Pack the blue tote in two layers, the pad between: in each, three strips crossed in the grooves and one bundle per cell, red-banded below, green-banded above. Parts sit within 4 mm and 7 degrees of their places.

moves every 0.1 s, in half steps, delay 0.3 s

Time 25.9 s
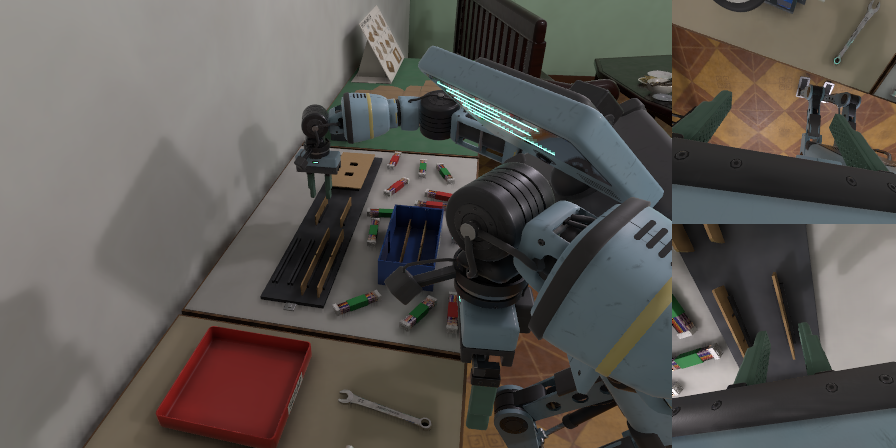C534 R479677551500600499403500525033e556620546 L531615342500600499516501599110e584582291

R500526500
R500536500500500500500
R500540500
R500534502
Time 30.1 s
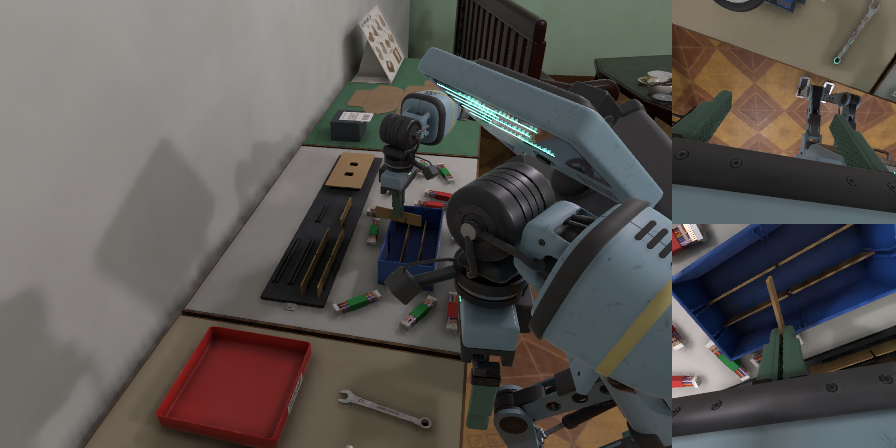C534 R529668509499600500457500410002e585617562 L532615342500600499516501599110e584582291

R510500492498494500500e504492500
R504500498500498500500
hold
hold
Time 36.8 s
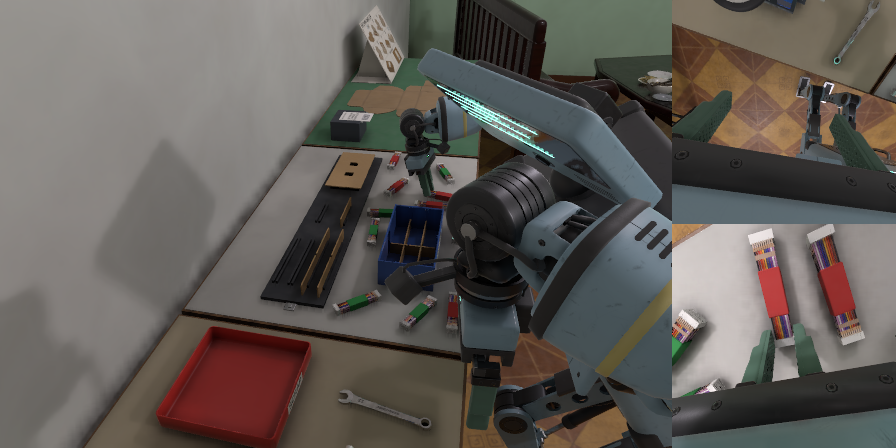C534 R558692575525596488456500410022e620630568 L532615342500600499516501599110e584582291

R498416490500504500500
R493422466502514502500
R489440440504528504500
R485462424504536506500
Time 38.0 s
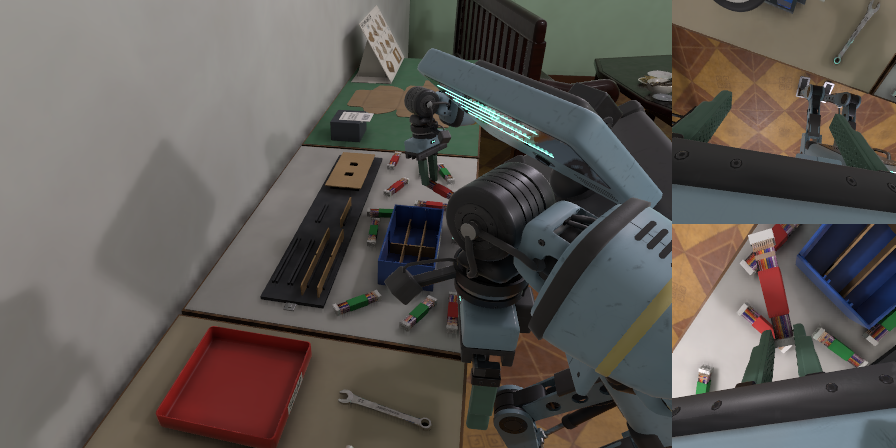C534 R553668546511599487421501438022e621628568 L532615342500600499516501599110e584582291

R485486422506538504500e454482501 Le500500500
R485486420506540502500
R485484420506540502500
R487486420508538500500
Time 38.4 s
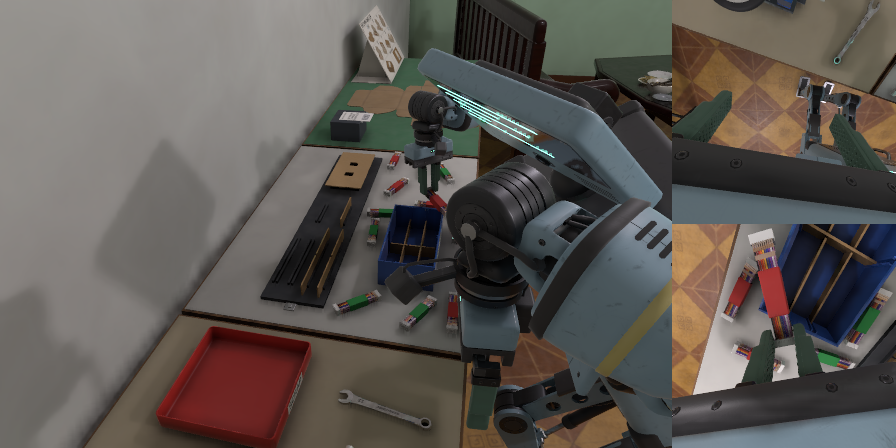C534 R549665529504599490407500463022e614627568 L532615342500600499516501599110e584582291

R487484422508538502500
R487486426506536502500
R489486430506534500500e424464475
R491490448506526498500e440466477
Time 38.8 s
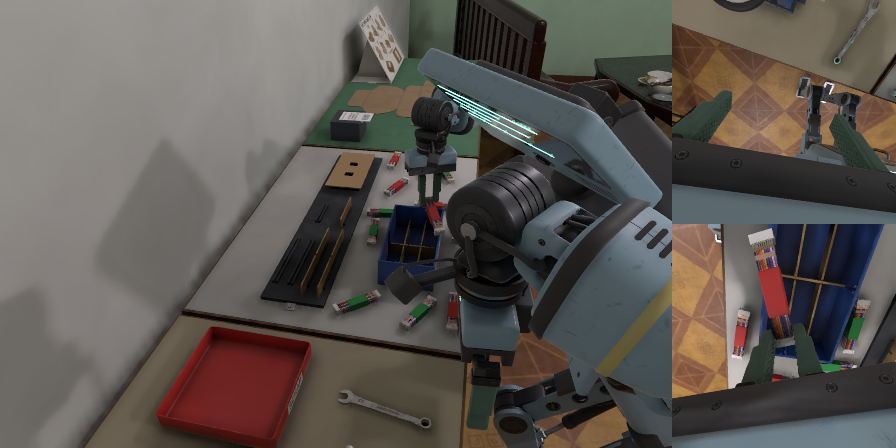C534 R546661512501600495400500490022e600621567 L532615342500600499516501599110e584582291

R495494466504518500500
R498496484
hold
R500500500498500500500
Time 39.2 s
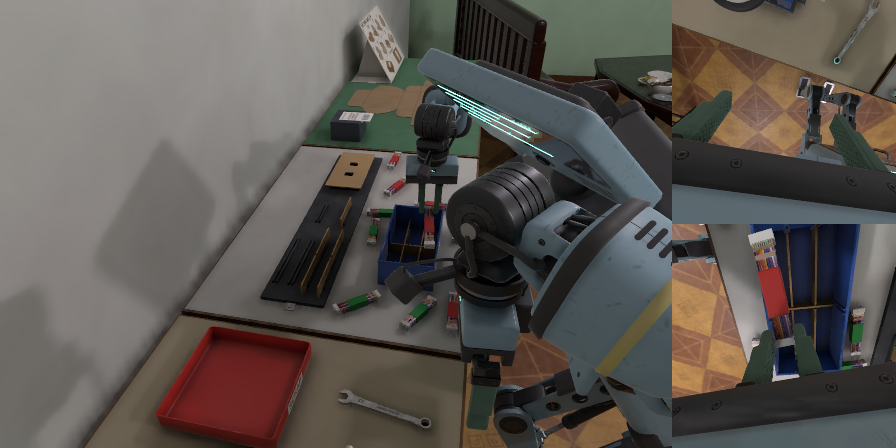C534 R544659497500600500401500514022e585614562 L531615342500600499516501599110e584582291

hold
R500502500
R500512500
R500528500
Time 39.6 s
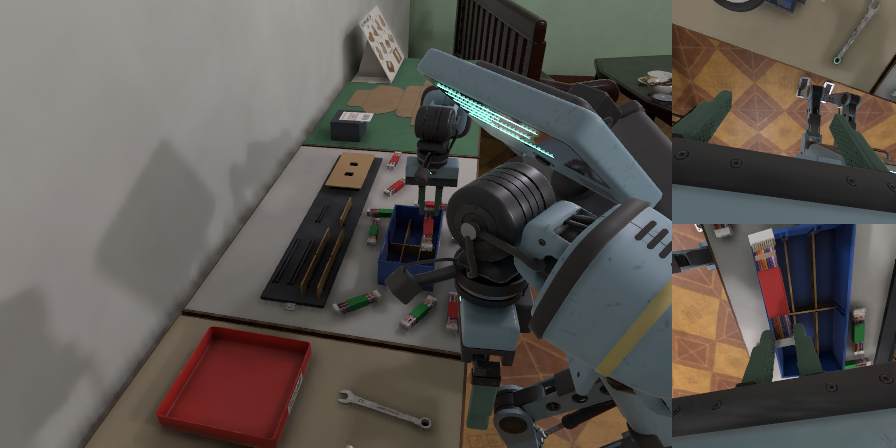C534 R544658495500600500402500518022e582613561 L532615342500600499516501599110e584582291

R500546500
R500560498
R500568500
R500568500
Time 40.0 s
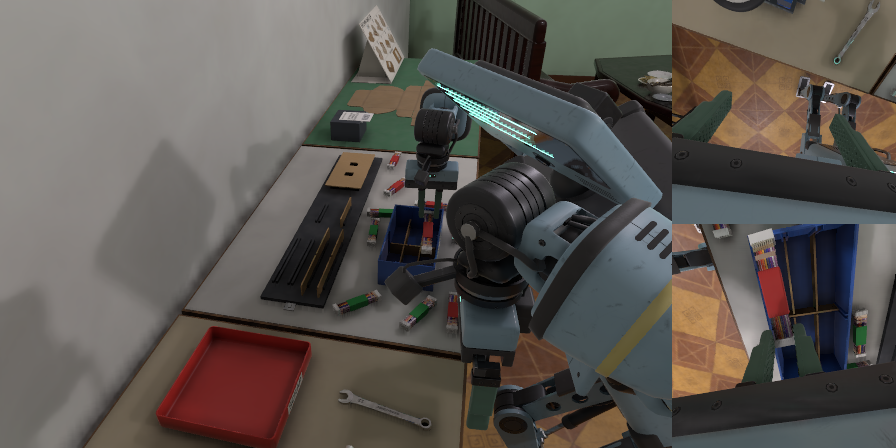C534 R544661495500600500402500518022e582615561 L532615342500600499516501599110e584582291

R502562500
R502552498e498514502
R500536498
R500522500500500500503
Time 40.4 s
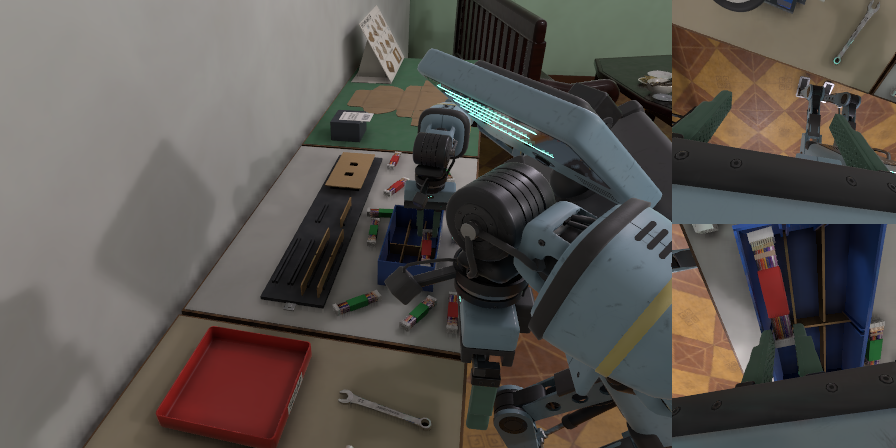C534 R544675495500600500402500518022e582621562 L532615342500600499516501599110e584582291

R500512500
hold
hold
hold
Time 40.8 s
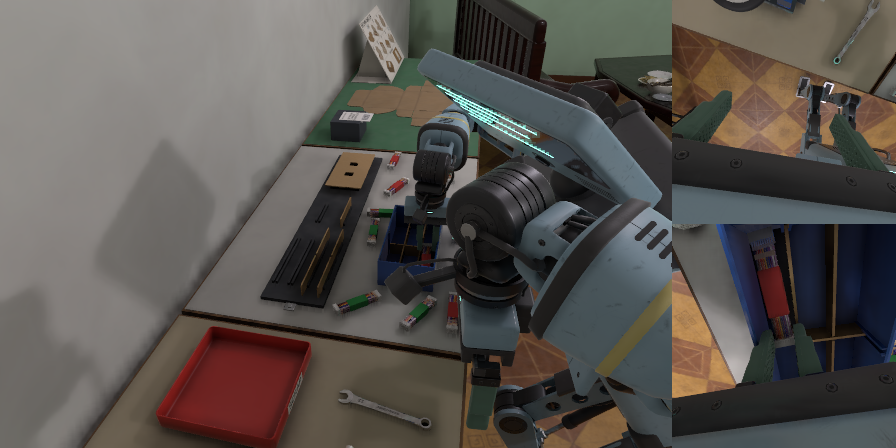C534 R544684495500600500402500518025e581624562 L532615342500600499516501599110e584583291

hold
hold
hold
hold
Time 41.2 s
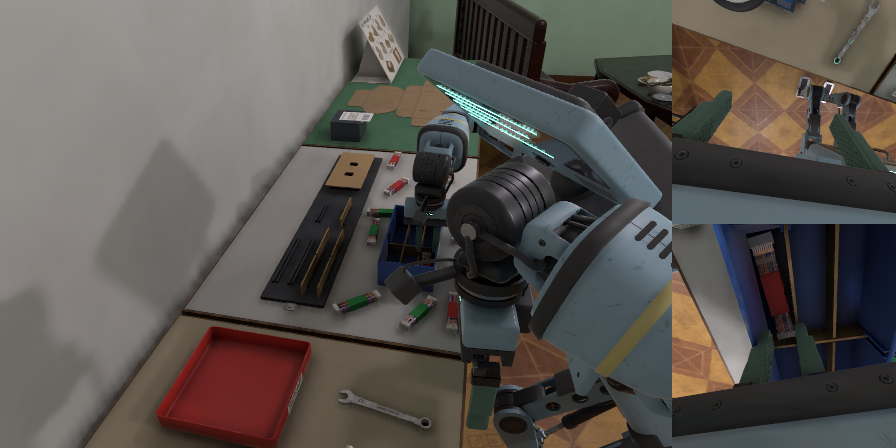C534 R544684495500600500402500518025e581624562 L532615342500600499516501599110e584583291

hold
R500486500
R500468500
R500440500
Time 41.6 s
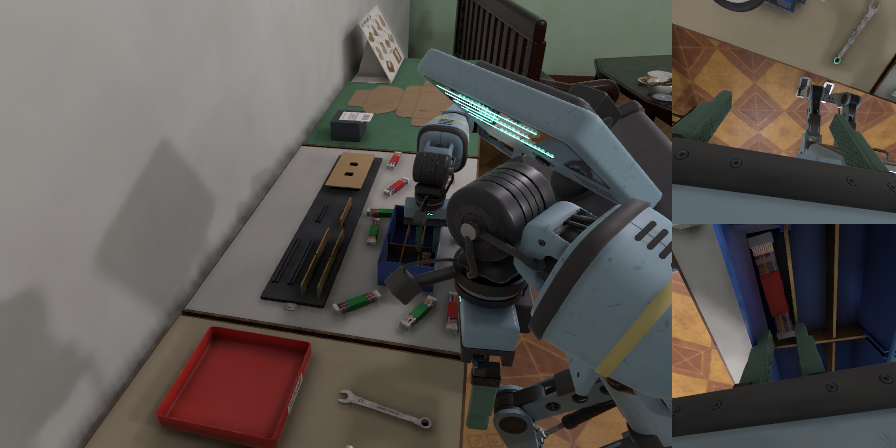C534 R544684495500600500402500518025e581624562 L532615342500600499516501599110e584583291

R500424506
R499434534496504500500
R501460564492508500508
R511488586490510502500
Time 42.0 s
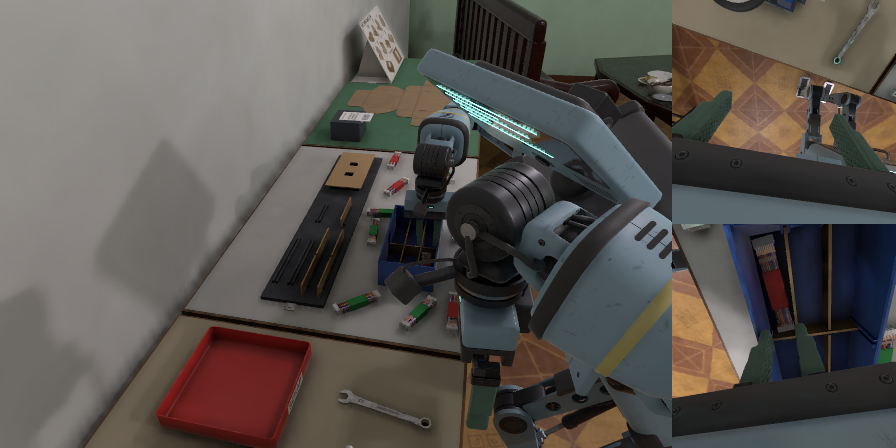C534 R544679495500600500402500518025e582621562 L532615342500600499516501599110e584583291

R521508592490510502500
R537516591492510502500
R551516585492508502500
R567516573492508502500
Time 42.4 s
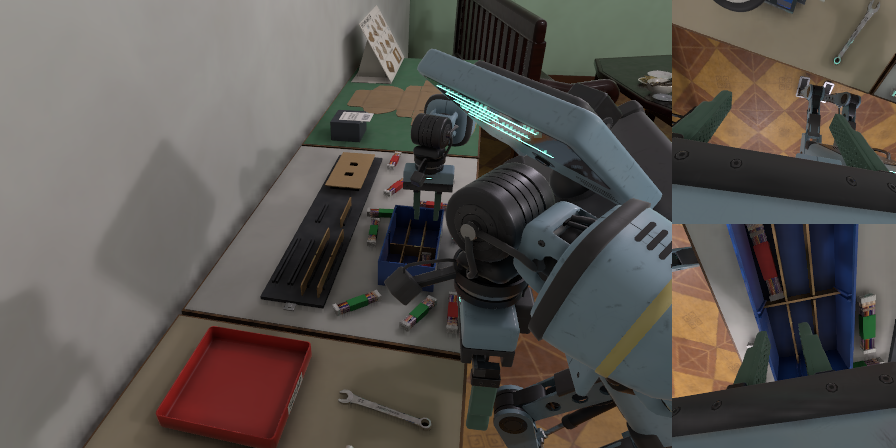C534 R544667507499600495403500523033e596622566 L532615342500600499516501599110e584583291

R577516561492510502500e632536478
R583516547492510502500e628542466
R581514535492508502500
R560510521494506502500
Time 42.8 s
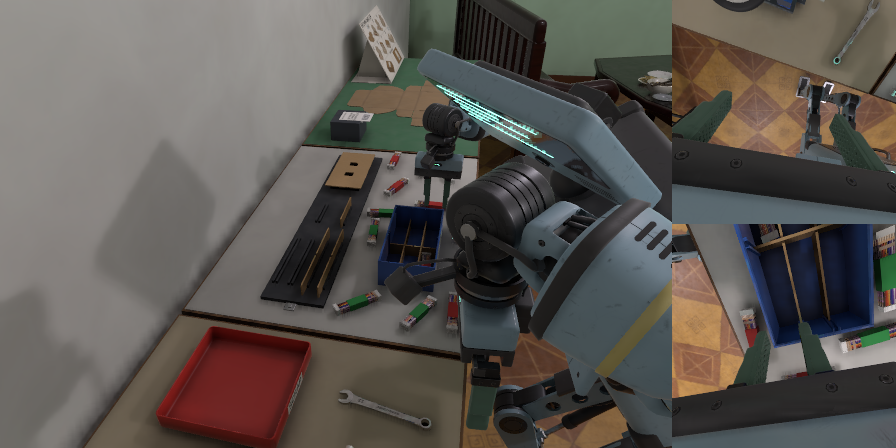C534 R555671525496599488404500529033e624629567 L532615342500600500516501599110e584583291

R540510511496504500500
R518504504
R506500500500502500500
hold
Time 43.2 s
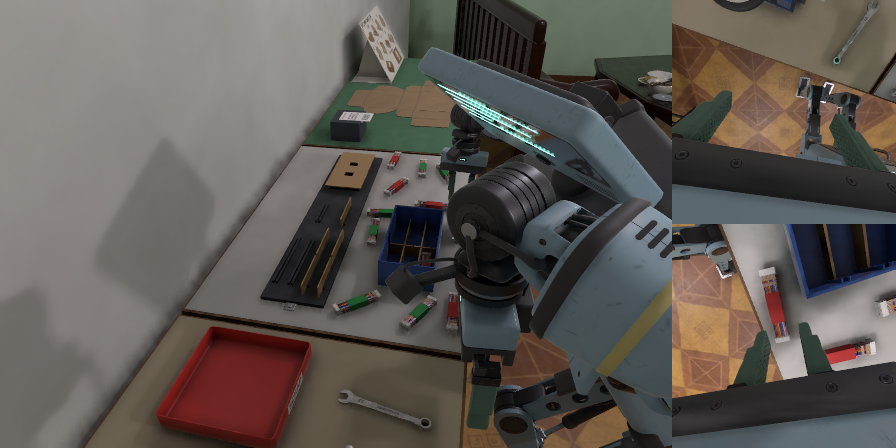C534 R571674533493598483406500535033e648637560 L532615343500600499516501599110e584582291

hold
R502508508500500500496
R504520516
R506544518
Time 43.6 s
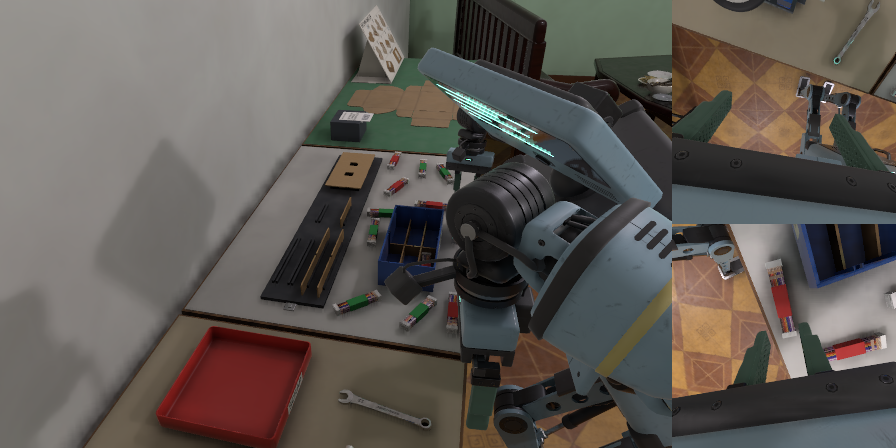C534 R574674534493598482407500536033e651637558 L532615342500600499516501599110e584582291

R504562514e518506490
R504560508
R502548502
R500534498
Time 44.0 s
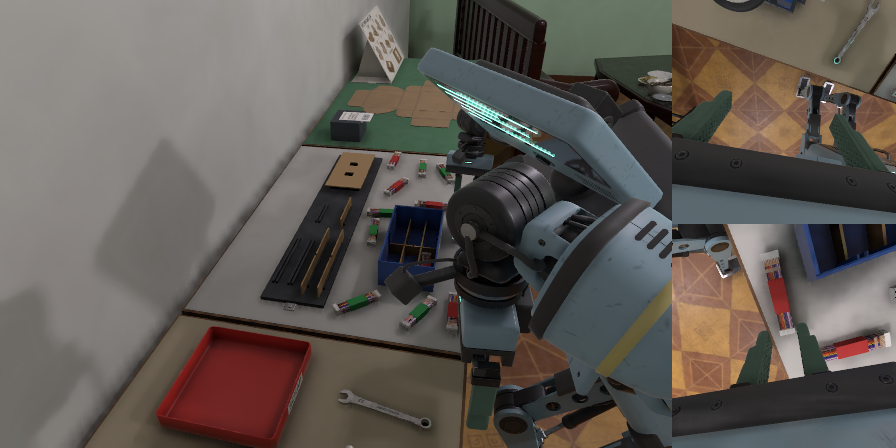C534 R574679536493598482407500536029e654637557 L532615342500600499516501599110e584582291

R500524498
R500512500
hold
hold
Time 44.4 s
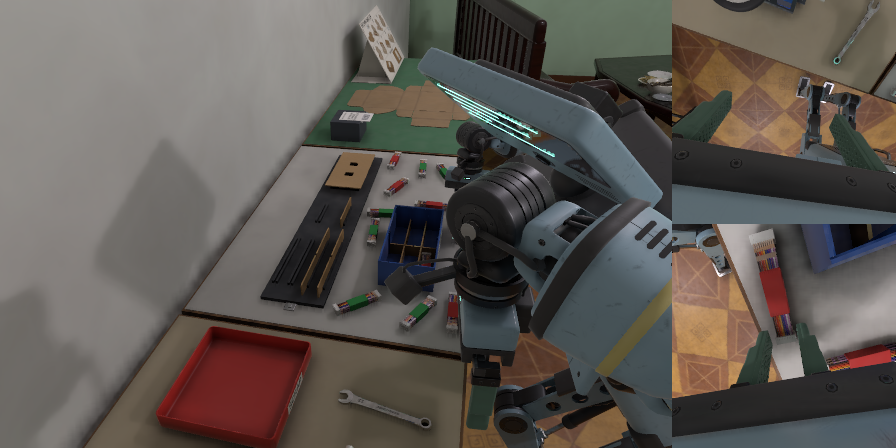C534 R575690537493598482407500536029e655638556 L532615342500600499516501599110e584582291

R500500500500500500491
hold
hold
hold
hold
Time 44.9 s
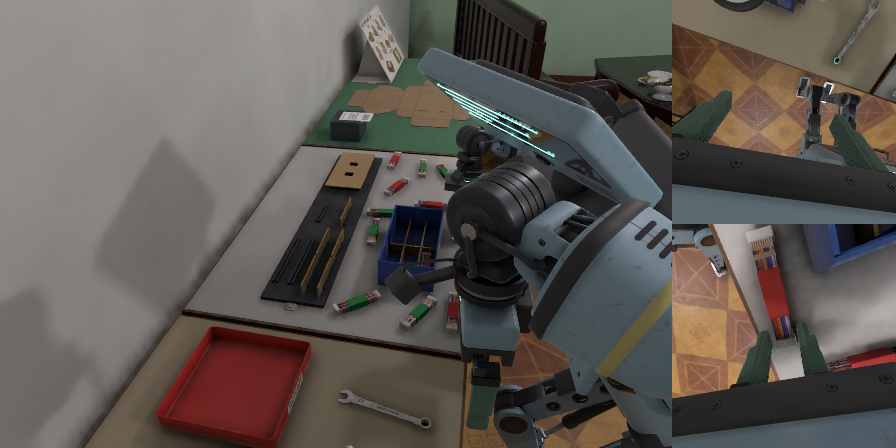C534 R575692537493598482407500537029e655637556 L532615342500600499516501599110e584582291

hold
R500484500
R500466500e498506500
R498438500e492508502
R494414498e482500510
R476410482504498498500e450486529
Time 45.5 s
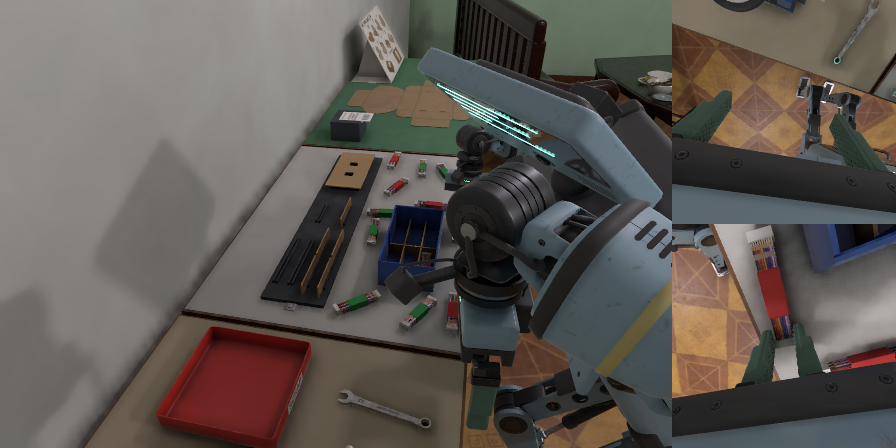C534 R575691537493598483407500536022e655637556 L532615342500600499516501599110e584582291

R457424465506496496500e417478543
R437446447508494496500
R425470435508494496500
R419478429508494498500
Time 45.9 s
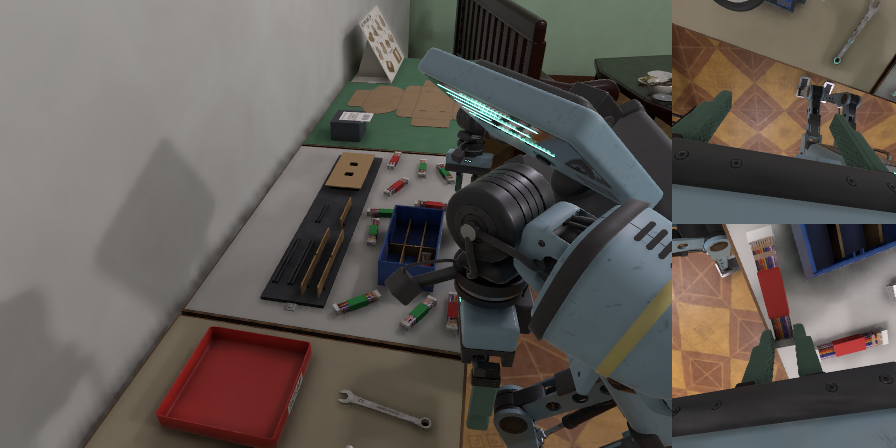C534 R573674535493598483407500536022e650638558 L532615342500600499516501599110e584582291

R421482425508494498500
R425482425510494498500
R427482423510494498500
R431482425510494498500e366456476
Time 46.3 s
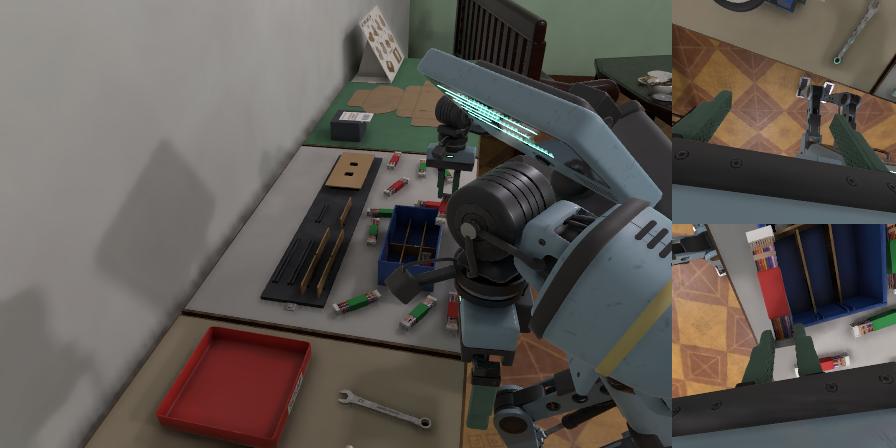C534 R558665522496599489405500532022e624629567 L532615342500600499516501599110e584582291

R437484431508494498500e381460466
R451486447506494498500e411468467
R471492466
R488496484
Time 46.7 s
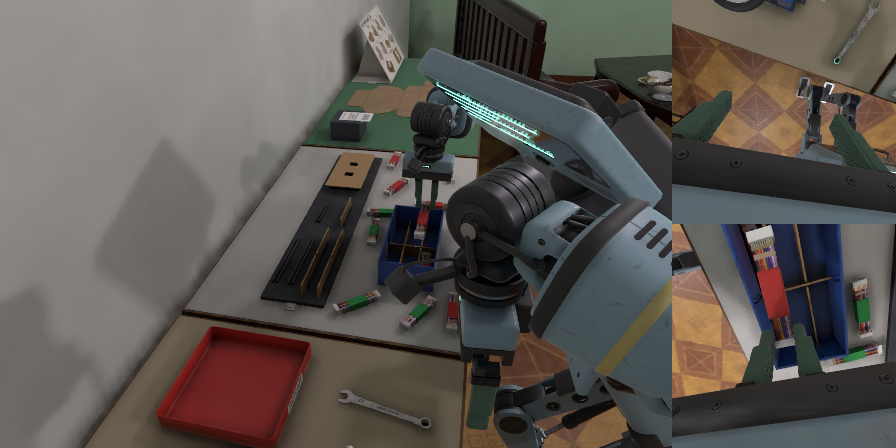C534 R542662506499600497404500528022e593620565 L531615342500600499516501599110e584582291

R496498496500500502500
hold
R500500500
R500502500
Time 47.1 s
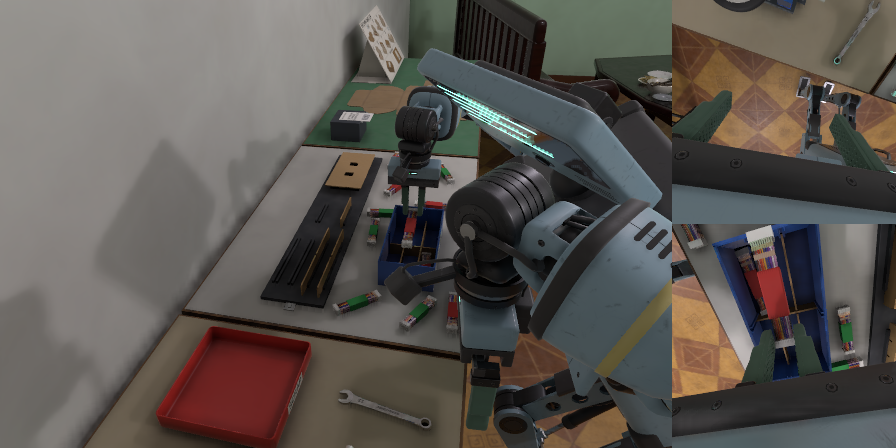C534 R535660498500600500403501525022e579615560 L531615342500600499516501599110e584582291

R502514498
R504528498
R502548498
R502562500
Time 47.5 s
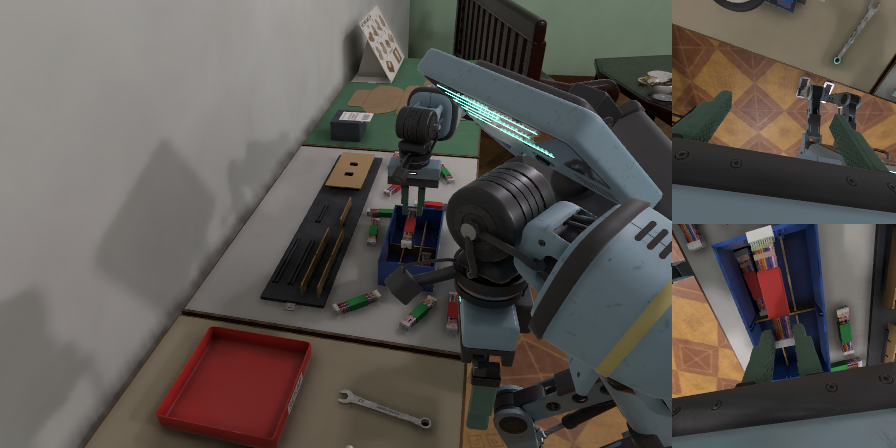C534 R535660498500600500403500526022e579615560 L532615342500600499516501599110e584582291

R502570500
R502568500500498500500
R500562500
R500552500e498514500
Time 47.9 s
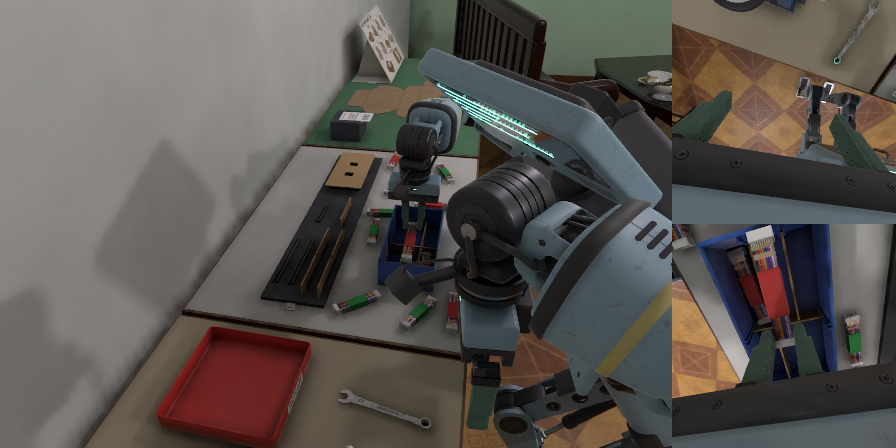C534 R535671497500600500403500526022e579619560 L532615342500600499516501599110e584582291

R500540500
R500524500500500500503
R500510500
hold
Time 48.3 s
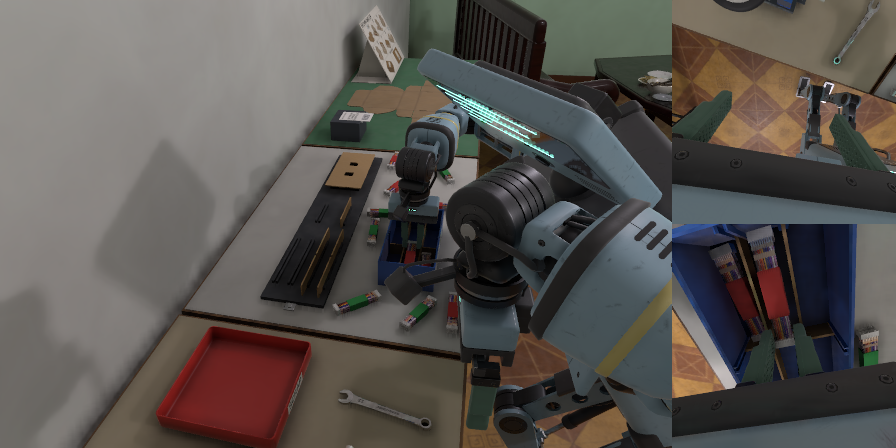C534 R535684497500600500403500525022e579624561 L532615342500600499516501599110e584583291

hold
hold
hold
R500484500
R500464500
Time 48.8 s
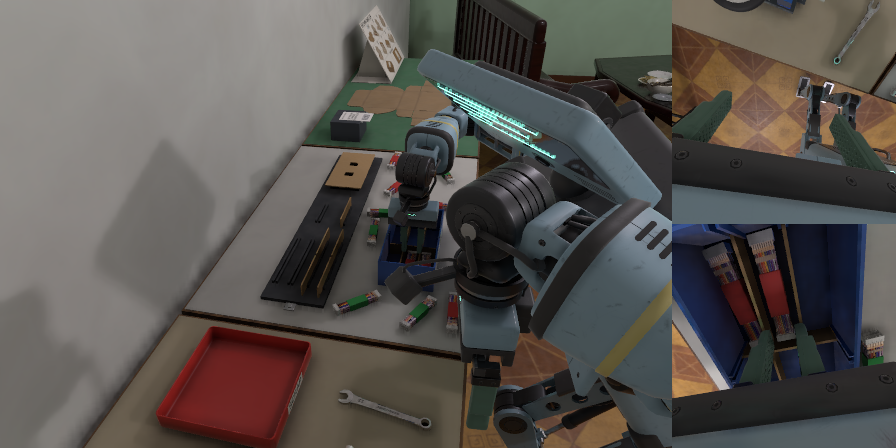C534 R535686497500600500403500525025e578625561 L532615342500600499516501599110e584583291

R500436502
R500416508500502500500
R501430542496506500500
R503460578494510502508
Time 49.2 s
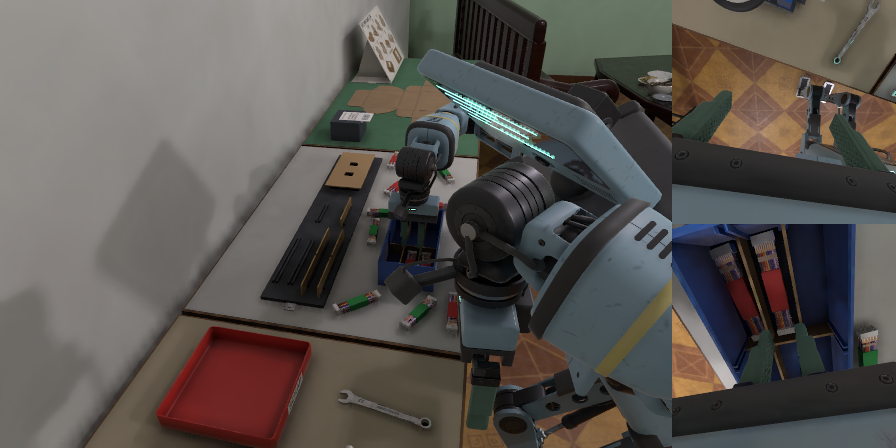C534 R535681497500600500403500525025e579624561 L532615342500600499516501599110e584583291

R506488600492512502500e594514529
R506502606492514502500e594516523
R506508608492514502500e590520517
R506510608492514504500e582520511
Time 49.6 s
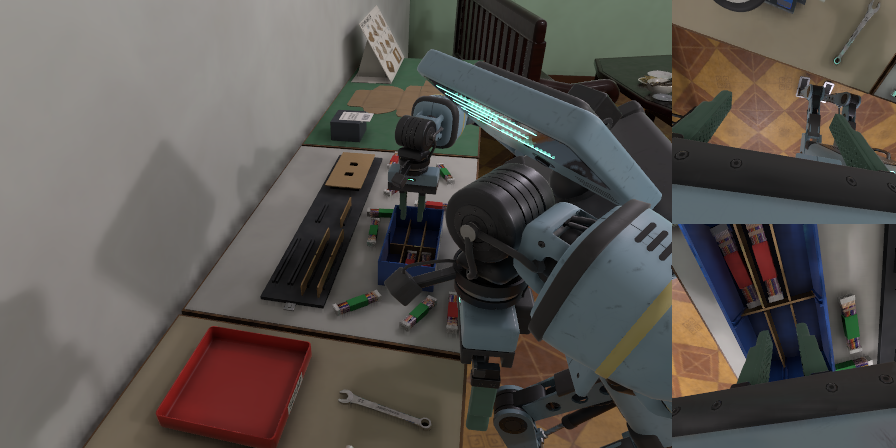C534 R536668509499600497405500530033e588622564 L532615342500600499516501599110e584583291

R508510608492514504500
R506510610494514504500
R506510610494514504500
R504510610492514504500
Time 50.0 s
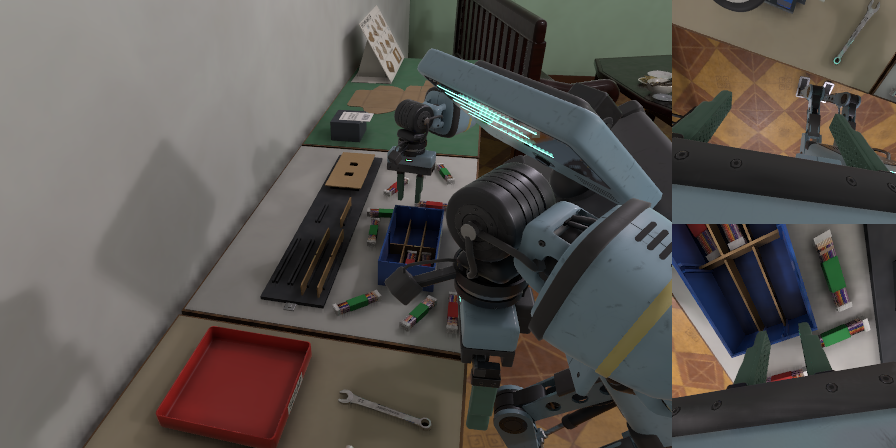C534 R537670532496599490408500540033e607626568 L532615342500600500516501599110e584583291

R504508610492514504500
R506508608494514504500
R506508610494514504500
R506508608494514504500
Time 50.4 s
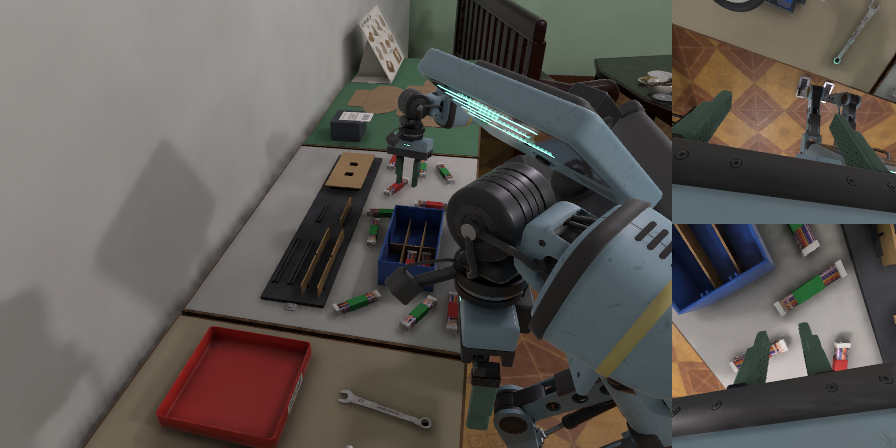C534 R538672556492598485413500549033e618628568 L532615342500600499516501599110e584582291

R504508604494512504500
R503508596496512504500
R501506572498510504500
R501504546498506504500
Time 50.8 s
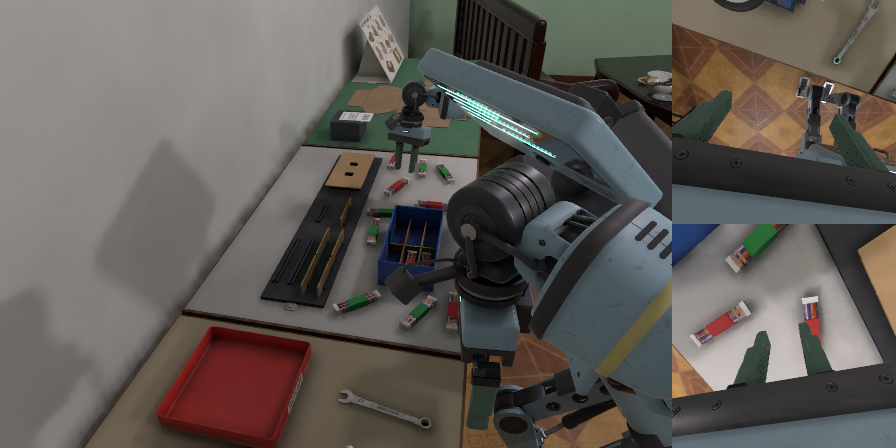C534 R540673579487597480418501558033e620629568 L532615342500600499516501599110e584582291

R498502522
hold
hold
hold
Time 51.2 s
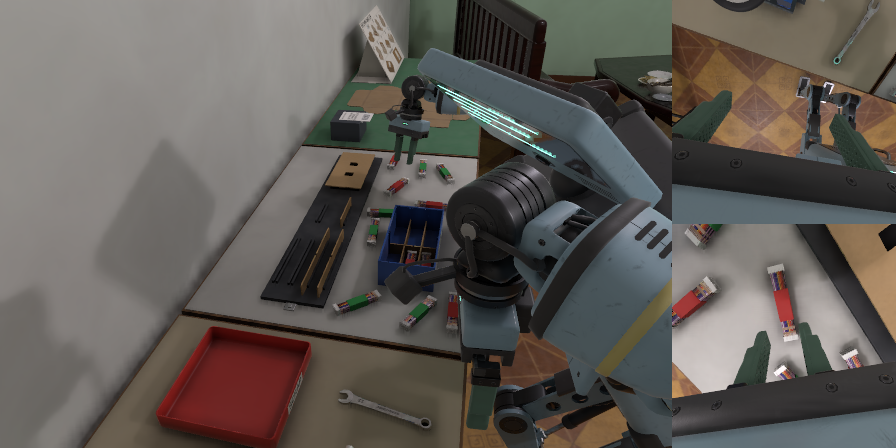C534 R540675593483596478422500562033e617628568 L532615342500600499516501599110e584582291

R504508506500500500496
R510520510
R510542510
R508560508
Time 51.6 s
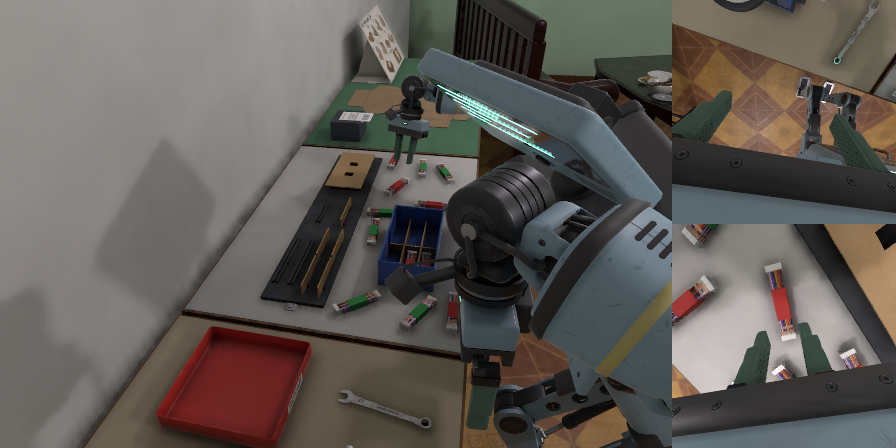C534 R540675594483596479422500562033e617628568 L532615342500600499516501599110e584582291

R504560504
R502546500
R500532498
R500522500
